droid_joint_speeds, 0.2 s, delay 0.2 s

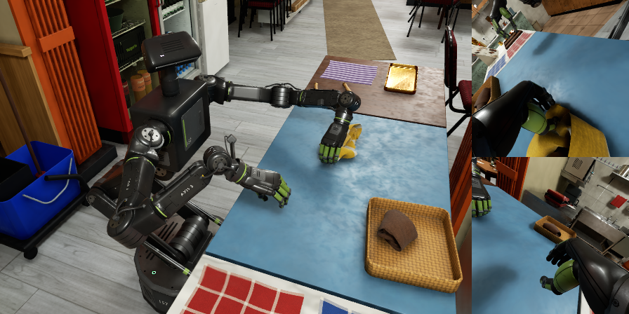R joints 59 67 -33 119 75 -71 36, 482 -250 924, 18 26 -95, 95 21 24, 34, tips 15 22 124, 21 71 125, 4 71 125, -12 72 121, -27 74 109. L joints 80 24 -58 49 101 -99 -78, 570 159 815, 0 1 -100, 26 97 1, 24, tips 15 -28 124, 21 -68 126, 4 -65 125, -12 -63 122, -28 -66 109. Torso joints 231. Base. Camera 713 -1062 1661, -32 75 -58, 93 37 -3

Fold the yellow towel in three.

[-0.01, 0.00, 0.00, 0.00, 0.00, 0.01, -0.01, 0.64, 0.000, 0.000, 0.000, 0.000, 0.000, 0.000, 0.000, 0.000, 0.000, 0.000, 0.000, 0.000, 0.000, 0.000, 0.000, 0.01, -0.01, 0.00, -0.01, 0.00, 0.00, 0.00, 0.90, 0.000, -0.013, 0.000, -0.005, 0.011, 0.000, 0.000, 0.017, 0.000, 0.000, 0.018, 0.000, 0.000, 0.015, 0.000, 0.000, 0.000, 0.000, 0.00]
